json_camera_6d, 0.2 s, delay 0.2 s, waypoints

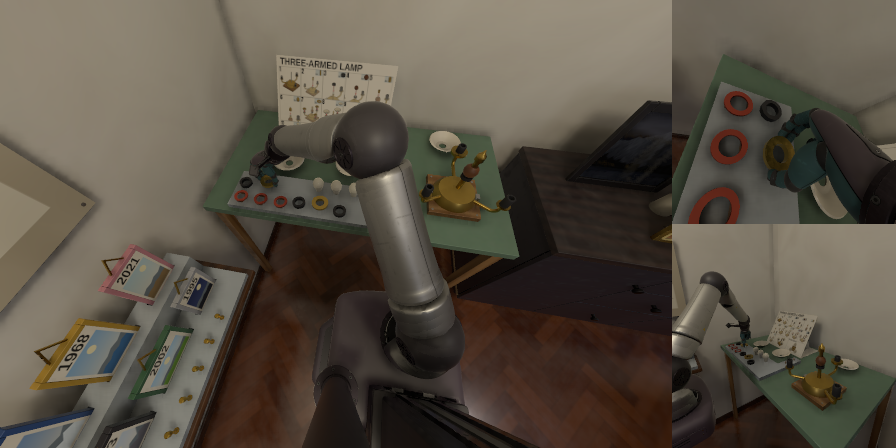R -240 -156 787, 0 50 87, -84 -47 27, 49, tips 15 14 125, 24 78 125, 6 78 125, -10 40 61, -21 40 55. Base. Camera 1427, 0 -50 -87
{"arm": {"position": [-0.240, -0.156, 0.787], "rotation": [-0.543, 0.727, -0.420, -0.840, -0.472, 0.268], "gripper": 0.049, "thumb": [0.015, 0.014, 0.125], "index": [0.024, 0.078, 0.125], "middle": [0.006, 0.078, 0.125], "ring": [-0.010, 0.040, 0.061], "little": [-0.021, 0.040, 0.055]}, "base": [0.000, 0.000, 0.000]}

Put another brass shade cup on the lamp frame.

{"arm": {"position": [-0.173, -0.173, 0.733], "rotation": [-0.543, 0.727, -0.420, -0.840, -0.472, 0.268], "gripper": 0.035, "thumb": [0.015, 0.026, 0.123], "index": [0.024, 0.072, 0.125], "middle": [0.006, 0.072, 0.124], "ring": [-0.010, 0.041, 0.057], "little": [-0.021, 0.041, 0.052]}, "base": [0.000, 0.000, 0.000]}
